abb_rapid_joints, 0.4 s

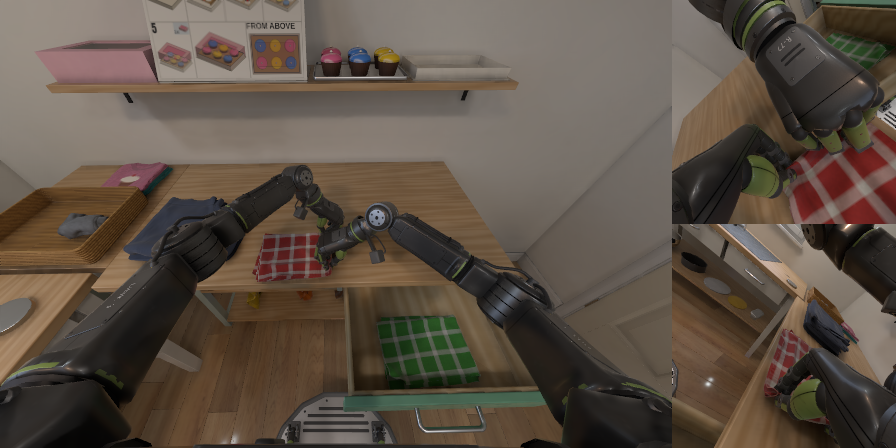R joints 52 22 -60 84 84 -64 -46, 468 22 886, -1 14 -99, -1 99 14, 0, tips 12 38 125, 21 51 126, 5 53 126, -13 48 121, -27 49 109. L joints 70 9 -69 47 87 -72 -59, 580 26 887, 0 15 -99, -1 99 15, 0, tips 18 -39 124, 20 -54 126, 5 -49 126, -12 -47 121, -27 -49 109. Torso joints 461. Base. Head 0 46. Camera 106 0 1431, 69 0 -72, 0 -100 0
T_ROB_R: MoveAbsJ [51.6,21.8,-59.7,84.1,83.8,-64.4,-45.8], vmax, fine, tool0;
T_ROB_R: g_MoveTo 0.0;
T_ROB_R: Set_thumb [11.9,38.4,124.9];
T_ROB_R: Set_index [21.1,51.5,125.9];
T_ROB_R: Set_middle [5.0,53.2,125.7];
T_ROB_R: Set_ring [-13.0,47.9,121.5];
T_ROB_R: Set_little [-27.3,48.9,108.9];
T_ROB_L: MoveAbsJ [69.5,9.4,-69.2,47.4,87.5,-72.1,-58.8], vmax, fine, tool0;
T_ROB_L: g_MoveTo 0.0;
T_ROB_L: Set_thumb [18.4,-38.6,124.3];
T_ROB_L: Set_index [20.1,-53.7,126.3];
T_ROB_L: Set_middle [4.8,-48.7,126.1];
T_ROB_L: Set_ring [-12.4,-47.2,121.1];
T_ROB_L: Set_little [-27.2,-49.1,109.5];
Set_torso [460.6];
Set_base [0.0,0.0,0.0];
Set_head [0.1,45.8];

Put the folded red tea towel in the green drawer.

T_ROB_R: MoveAbsJ [54.2,20.3,-60.5,85.0,82.4,-66.5,-41.5], vmax, fine, tool0;
T_ROB_R: Set_thumb [19.2,75.4,106.0];
T_ROB_R: Set_index [19.1,31.7,116.3];
T_ROB_R: Set_middle [5.0,42.0,119.9];
T_ROB_R: Set_ring [-12.8,47.3,121.6];
T_ROB_R: Set_little [-27.4,49.4,108.9];
T_ROB_L: MoveAbsJ [69.9,12.1,-67.2,50.5,89.0,-73.4,-58.8], vmax, fine, tool0;
T_ROB_L: Set_thumb [20.0,-72.0,107.1];
T_ROB_L: Set_index [19.1,-33.0,116.9];
T_ROB_L: Set_middle [5.0,-38.0,120.1];
T_ROB_L: Set_ring [-12.4,-47.6,121.6];
T_ROB_L: Set_little [-27.5,-49.5,109.5];
Set_base [-0.2,-0.2,0.0];
